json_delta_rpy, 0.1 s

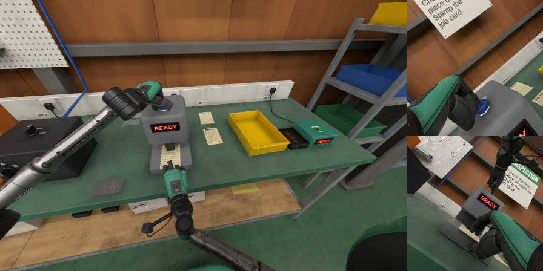R 458 54 48, 81 12 -58, 57 8 82, 19, tips 15 30 124, 24 63 125, 7 64 125, -10 40 66, -22 39 60. L 629 53 267, 56 -16 -82, -79 22 -58, 0, tips 21 -44 80, 17 -48 124, 6 -44 74, -10 -40 67, -22 -39 60. Camera 106 -15 532, 74 -14 -65, -18 -98 1

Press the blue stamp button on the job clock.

{"left": {"position": {"x": 0.0, "y": 0.1, "z": 1.0}}}
